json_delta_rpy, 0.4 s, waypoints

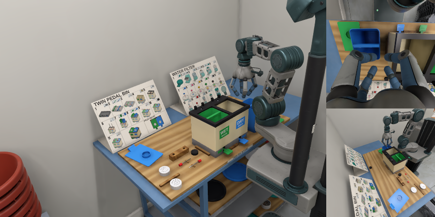R 414 -115 247, 0 0 -100, 69 73 0, 35, tips 0 -27 157, 27 0 157, 0 27 157, -27 0 158. Base. Camera -431 1003 926, 72 -50 -48, -61 -79 -10

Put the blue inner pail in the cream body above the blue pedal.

{"arm": {"position": {"x": -29.6, "y": -55.2, "z": -50.7}, "rotation": {"roll": -0.3, "pitch": -0.1, "yaw": 0.6}, "thumb": {"thumb_x": 0.0, "thumb_y": 0.4, "thumb_z": -0.4}, "index": {"index_x": 0.1, "index_y": 0.0, "index_z": 0.0}, "middle": {"middle_x": 0.0, "middle_y": 0.1, "middle_z": 0.0}, "ring": {"ring_x": 0.1, "ring_y": 0.0, "ring_z": 0.0}}}
